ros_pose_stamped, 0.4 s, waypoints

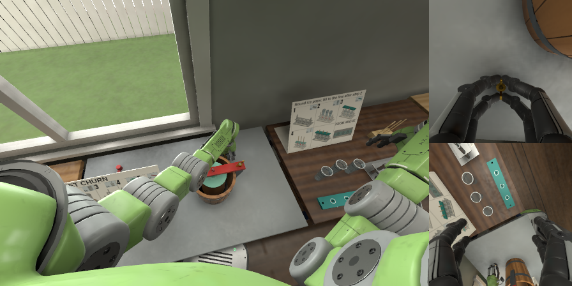R 446 -505 356, 0 0 -100, -100 10 0, 118, tips 18 -67 147, 18 67 147, -18 67 147, -18 -66 147. L 564 15 21, 0 0 -100, -41 91 0, 0, tips 18 8 146, 18 -6 146, -18 -6 146, -18 8 146. Base. Head 9 57. Camera 104 8 878, 53 8 -84, 15 -99 0
right_pose: {position: {x: 0.4463, y: -0.5050, z: 0.3563}, orientation: {x: 0.672, y: -0.741, z: 0.000, w: 0.000}}
right_gripper: {position: 0.1178}
right_thumb: {thumb_x: 0.0181, thumb_y: -0.0672, thumb_z: 0.1469}
right_index: {index_x: 0.0184, index_y: 0.0666, index_z: 0.1471}
right_middle: {middle_x: -0.0184, middle_y: 0.0672, middle_z: 0.1471}
right_ring: {ring_x: -0.0184, ring_y: -0.0664, ring_z: 0.1472}
left_pose: {position: {x: 0.5640, y: 0.0148, z: 0.0211}, orientation: {x: -0.212, y: 0.977, z: 0.001, w: 0.001}}
left_gripper: {position: 0.0000}
left_thumb: {thumb_x: 0.0183, thumb_y: 0.0078, thumb_z: 0.1456}
left_index: {index_x: 0.0184, index_y: -0.0064, index_z: 0.1460}
left_middle: {middle_x: -0.0184, middle_y: -0.0060, middle_z: 0.1457}
left_ring: {ring_x: -0.0184, ring_y: 0.0081, ring_z: 0.1457}
base: {forward: 0.0000, left: 0.0000, turn_left: 0.000}
head: {pan: 0.149, tilt: 1.000}

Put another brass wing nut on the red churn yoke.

right_pose: {position: {x: 0.4462, y: -0.5050, z: 0.3563}, orientation: {x: 0.672, y: -0.741, z: 0.000, w: 0.000}}
right_gripper: {position: 0.1180}
right_thumb: {thumb_x: 0.0181, thumb_y: -0.0671, thumb_z: 0.1469}
right_index: {index_x: 0.0184, index_y: 0.0666, index_z: 0.1472}
right_middle: {middle_x: -0.0184, middle_y: 0.0677, middle_z: 0.1470}
right_ring: {ring_x: -0.0184, ring_y: -0.0663, ring_z: 0.1472}
left_pose: {position: {x: 0.5662, y: 0.0187, z: 0.0577}, orientation: {x: -0.225, y: 0.974, z: 0.001, w: 0.001}}
left_thumb: {thumb_x: 0.0183, thumb_y: -0.0065, thumb_z: 0.1383}
left_index: {index_x: 0.0184, index_y: 0.0162, index_z: 0.1329}
left_middle: {middle_x: -0.0184, middle_y: 0.0154, middle_z: 0.1334}
left_ring: {ring_x: -0.0184, ring_y: -0.0135, ring_z: 0.1337}
base: {forward: -0.0001, left: 0.0001, turn_left: 0.000}
